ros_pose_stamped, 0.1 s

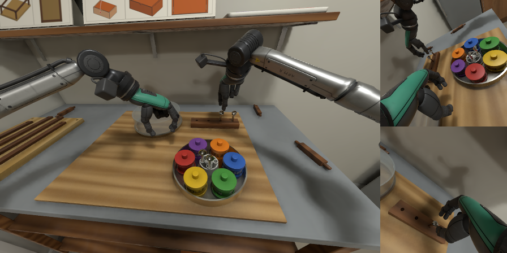R 712 -67 108, 1 0 -100, 100 0 1, 23, tips 15 27 124, 23 66 125, 6 66 125, -10 40 66, -22 39 60. L 554 134 97, 1 -1 -100, -50 87 -1, 45, tips 14 -17 124, 23 -76 125, 6 -76 125, -10 -40 66, -21 -39 59. Base. Camera 249 10 329, 81 10 -58, 10 -99 -4
right_pose: {position: {x: 0.7120, y: -0.0665, z: 0.1084}, orientation: {x: 0.705, y: 0.709, z: 0.003, w: 0.002}}
right_gripper: {position: 0.0234}
right_thumb: {thumb_x: 0.0148, thumb_y: 0.0274, thumb_z: 0.1244}
right_index: {index_x: 0.0233, index_y: 0.0656, index_z: 0.1250}
right_middle: {middle_x: 0.0064, middle_y: 0.0659, middle_z: 0.1255}
right_ring: {ring_x: -0.0100, ring_y: 0.0402, ring_z: 0.0661}
right_little: {little_x: -0.0217, little_y: 0.0394, little_z: 0.0597}
left_pose: {position: {x: 0.5545, y: 0.1343, z: 0.0969}, orientation: {x: -0.259, y: 0.966, z: -0.005, w: 0.002}}
left_gripper: {position: 0.0445}
left_thumb: {thumb_x: 0.0144, thumb_y: -0.0166, thumb_z: 0.1244}
left_index: {index_x: 0.0233, index_y: -0.0762, index_z: 0.1255}
left_middle: {middle_x: 0.0059, middle_y: -0.0761, middle_z: 0.1252}
left_ring: {ring_x: -0.0100, ring_y: -0.0405, ring_z: 0.0658}
left_little: {little_x: -0.0213, little_y: -0.0387, little_z: 0.0592}
base: {forward: 0.0000, left: 0.0000, turn_left: 0.000}

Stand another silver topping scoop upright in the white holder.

right_pose: {position: {x: 0.7123, y: -0.0656, z: 0.1019}, orientation: {x: 0.709, y: 0.706, z: 0.000, w: 0.005}}
right_gripper: {position: 0.0203}
right_thumb: {thumb_x: 0.0148, thumb_y: 0.0304, thumb_z: 0.1244}
right_index: {index_x: 0.0237, index_y: 0.0652, index_z: 0.1255}
right_middle: {middle_x: 0.0064, middle_y: 0.0629, middle_z: 0.1255}
right_ring: {ring_x: -0.0103, ring_y: 0.0402, ring_z: 0.0659}
right_little: {little_x: -0.0215, little_y: 0.0394, little_z: 0.0598}
left_pose: {position: {x: 0.5545, y: 0.1341, z: 0.0968}, orientation: {x: -0.259, y: 0.966, z: -0.005, w: 0.002}}
left_thumb: {thumb_x: 0.0145, thumb_y: -0.0167, thumb_z: 0.1244}
left_middle: {middle_x: 0.0059, middle_y: -0.0761, middle_z: 0.1251}
left_ring: {ring_x: -0.0100, ring_y: -0.0405, ring_z: 0.0654}
left_little: {little_x: -0.0211, little_y: -0.0386, little_z: 0.0592}
base: {forward: 0.0001, left: -0.0001, turn_left: 0.000}
